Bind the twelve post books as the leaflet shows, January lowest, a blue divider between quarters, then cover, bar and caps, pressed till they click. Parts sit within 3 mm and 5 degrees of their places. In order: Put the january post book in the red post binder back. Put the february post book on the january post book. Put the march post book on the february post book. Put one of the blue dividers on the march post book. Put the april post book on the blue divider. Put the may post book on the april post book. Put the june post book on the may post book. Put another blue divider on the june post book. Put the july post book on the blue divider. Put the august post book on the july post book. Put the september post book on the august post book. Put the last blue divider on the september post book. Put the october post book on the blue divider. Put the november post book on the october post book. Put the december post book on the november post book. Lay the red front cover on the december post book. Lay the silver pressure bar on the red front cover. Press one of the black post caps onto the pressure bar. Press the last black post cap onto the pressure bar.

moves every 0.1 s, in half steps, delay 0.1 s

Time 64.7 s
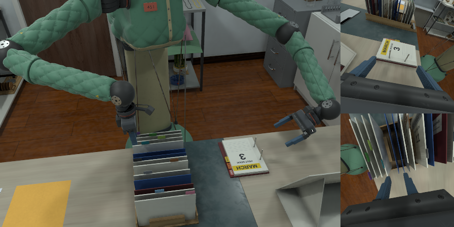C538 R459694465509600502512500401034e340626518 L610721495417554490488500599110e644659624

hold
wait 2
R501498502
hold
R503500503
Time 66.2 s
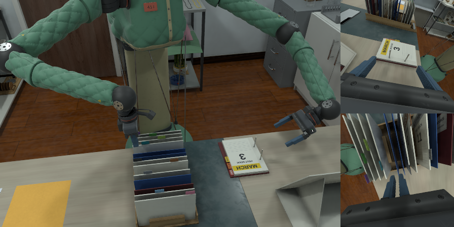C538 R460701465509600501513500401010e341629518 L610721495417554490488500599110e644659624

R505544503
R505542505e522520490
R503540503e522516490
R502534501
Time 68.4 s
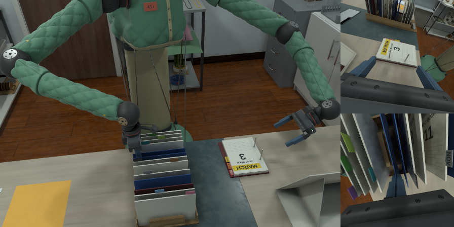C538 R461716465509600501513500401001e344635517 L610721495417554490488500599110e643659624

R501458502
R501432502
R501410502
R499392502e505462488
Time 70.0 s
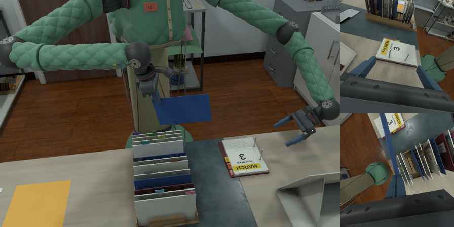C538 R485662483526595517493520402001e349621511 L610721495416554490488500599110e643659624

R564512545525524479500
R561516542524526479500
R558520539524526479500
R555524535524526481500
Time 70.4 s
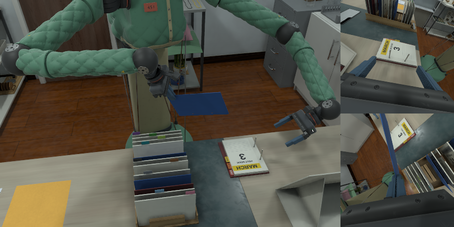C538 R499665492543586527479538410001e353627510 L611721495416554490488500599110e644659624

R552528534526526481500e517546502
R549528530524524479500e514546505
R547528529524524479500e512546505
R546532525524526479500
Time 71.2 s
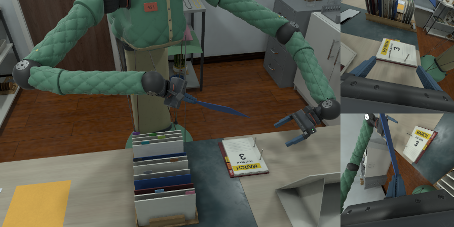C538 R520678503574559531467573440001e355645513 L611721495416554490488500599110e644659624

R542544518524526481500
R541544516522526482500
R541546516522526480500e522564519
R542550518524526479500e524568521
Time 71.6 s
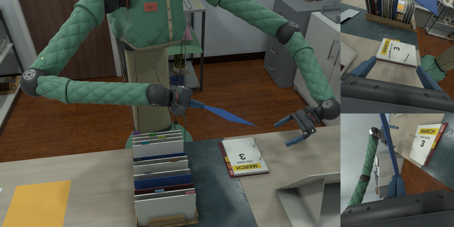C538 R529687506586544526468586459001e357656517 L611721495416554490488500599110e644659624

R541556516524526479500e529574523
R545562515524526481500
R549568512524526481500
R553576513522524482500
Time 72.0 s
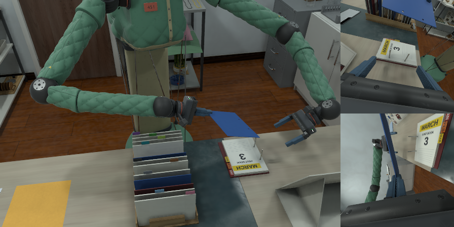C538 R538699508595529515475595480001e361669521 L611721495416554490488500599110e644659624

R554584515520522482500
R551578512515518486500
R544568509510512491500
R537552507505508495500
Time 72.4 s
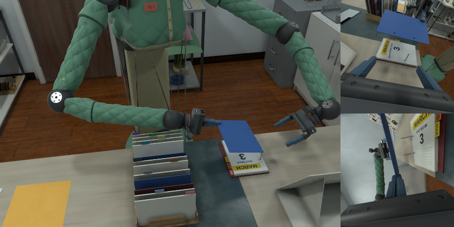C538 R549716511599517505484599496001e370690531 L611721495416554490488500599110e644659624

R526534505
R516520504
R507506502500500500500
R501500502
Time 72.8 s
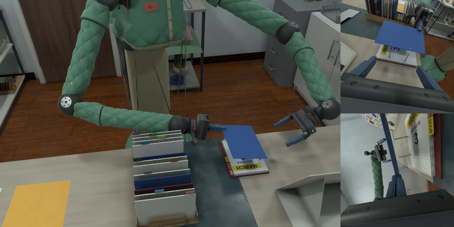C538 R554723511599515503485599498001e377700537 L611721495416554490488500599110e644659624

hold
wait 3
R496496501
Re509504502
hold
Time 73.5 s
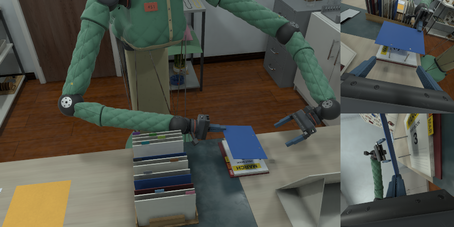C538 R555723511599515503485599498001e377700537 L611721495416554490488500599110e644659624

hold
hold
hold
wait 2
R507496502
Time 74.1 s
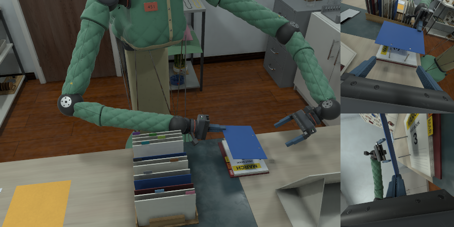C538 R554723511599515503485599498001e377699537 L611721495416554490488500599110e643659624

R515498502
R519504503
R518508504
R511510503
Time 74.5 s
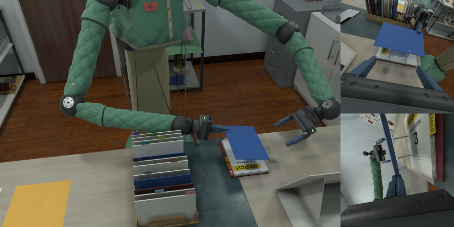C538 R557725511599515503485599498001e380700536 L611721495416554490488500599110e643659624

R504512501
R498516501
R499518502
R499526502499500502500
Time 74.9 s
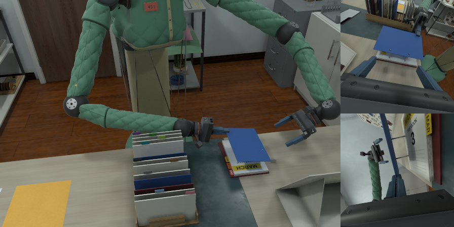C538 R559728512599515503485599498001e382703539 L611721495416554490488500599110e644659624

R499536502499500504500
R500540500500500506500
R501538502500500506500
R500524500
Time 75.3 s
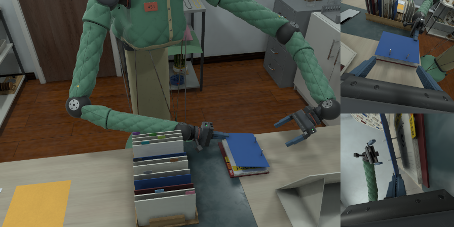C538 R559736512598518503482598498001e384706542 L611721495416554490488500599110e643659624

R499516502e515506502
Re512502499
hold
hold
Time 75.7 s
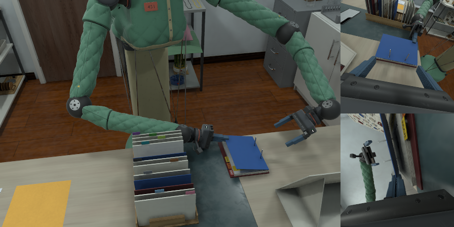C538 R559739512598520503481598498001e384706542 L611721495416554490488500599110e643659624

hold
R498496501500500500528
hold
hold
hold
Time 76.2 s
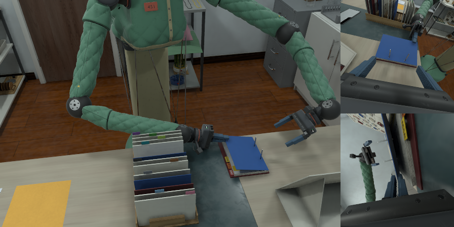C538 R559739512598520503480598498017e384706541 L611721495416554490488500599110e643659624

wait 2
R496496501
R488496501
R473496501
R457496501
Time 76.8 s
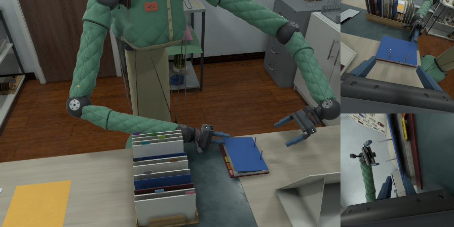C538 R558739512598520503480598498029e384706542 L611721495416554490488500599110e643659624

R447496502
R447490504
R452478506
R450458515
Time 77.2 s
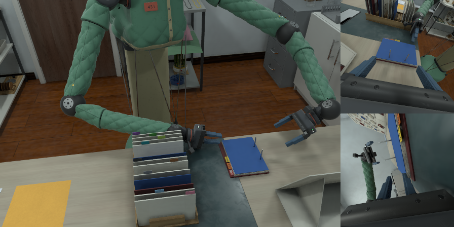C538 R549738512598520503480598498029e375705545 L611721495416554490488500599110e643659624

R443438519498500501500
R434422524495494503500
R428414525489488507500e432404447
R428418525485482512500e440398445
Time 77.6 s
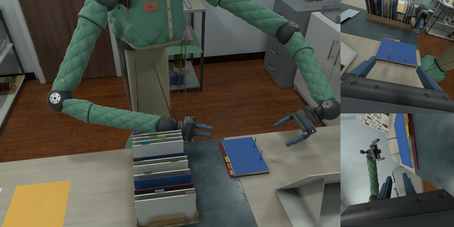C538 R537728515598521504479598496029e362694540 L611721495416554490488500599110e643659624

R431422520479476516500e448400452
R441438518478474518500e463422468
R446442514476472519500e471432475
R450452513476472519500
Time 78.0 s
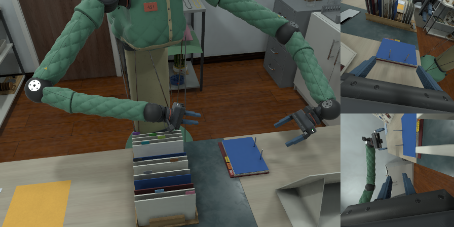C538 R524713519594532514471594480029e349672531 L611721495416554490488500599110e643659624

R451454509476472519500
R452458506476472519500
R454460506476472519500
R455464502476472521500
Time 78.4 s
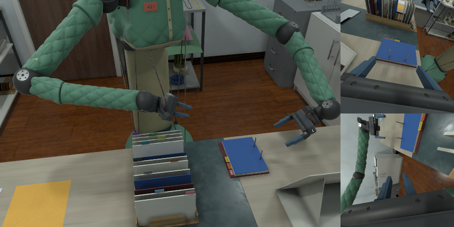C538 R513704521585547524465584459029e343660527 L611721495416554490488500599110e643659624

R457464501476474521500
R456466497476474519500
R456468497478474518500
R453468496476472519500
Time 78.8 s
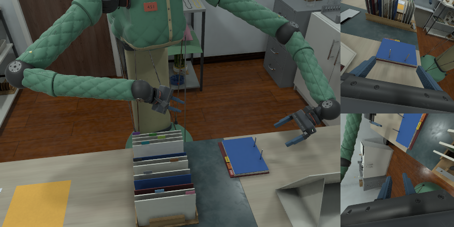C538 R504697521573562529464571439029e340650525 L611721495416554490488500599110e643659624

R453468494476472519500
R454470489476474519500e504460482
R453472487476474519500
R453474486478474518500
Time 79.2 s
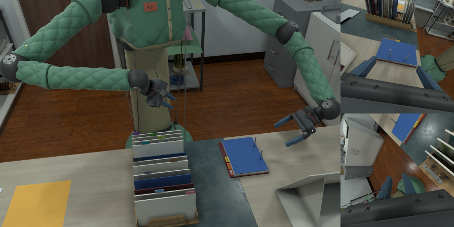C538 R495691519558576530469554422029e338642523 L610721495416554490488500599110e643659624

R450472484476474521500
R449474478476474521500
R450476474476474519500
R448480468476474519500
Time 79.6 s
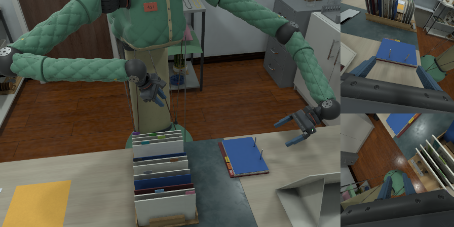C538 R485686515541587525479537409029e337634522 L610721495416554490488500599110e643659624

R445482465476474519500
R443488457476474519500e500472494
R442494451476474519500
R441504439476474519500
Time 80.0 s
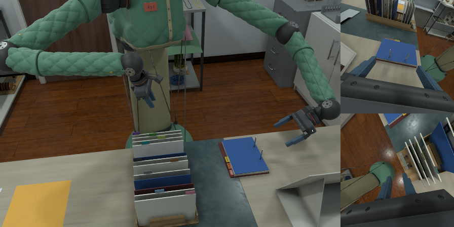C538 R474683507526595516493519402029e335629522 L610721495416554490488500599110e644659624

R441516433478476518500
R445530432481480515500
R454536442487486512500
R467538459491492506500
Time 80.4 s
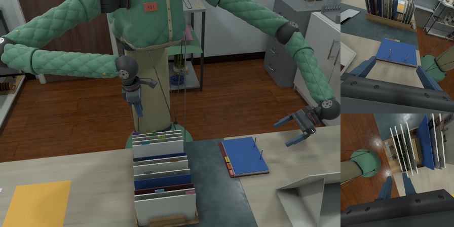C538 R462687494512599505508504400029e333626523 L610721495417554490488500599110e644659624

R479534475495496503500
R487522489
R495510497
hold
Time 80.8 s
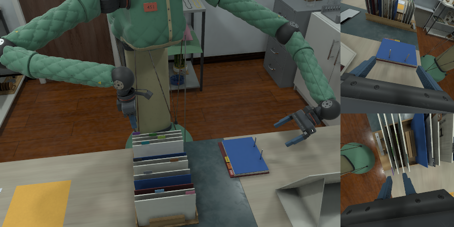C538 R457694487509600502512500401029e331627524 L610721495417554490488500599110e644659624

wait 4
R501498504
hold
hold
hold
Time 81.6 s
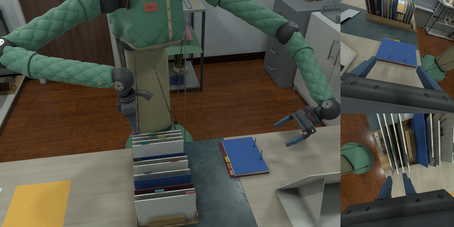C538 R457695487509600501512500401029e331627524 L610721495417554490488500599110e644659624

R501508504500500500481
R503518503
R503532503
R505538503e520516489
R505544503498498501500e522518488
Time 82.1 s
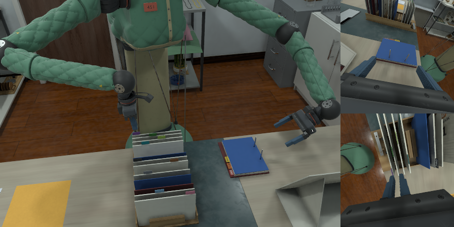C538 R457698487509600501512500401010e332629524 L610721495417554490488500599110e644659624

R505544503e522518488
R503546503
R503546503
R503542503
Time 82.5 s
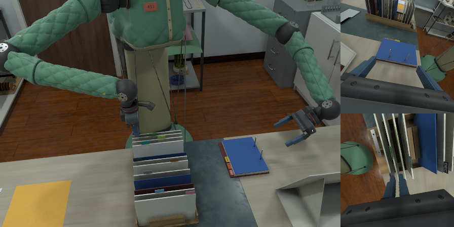C538 R458708488509600501513500401010e334632523 L610721495417554490488500599110e643659624

R502538501
R503524503
R501512504
R501506502
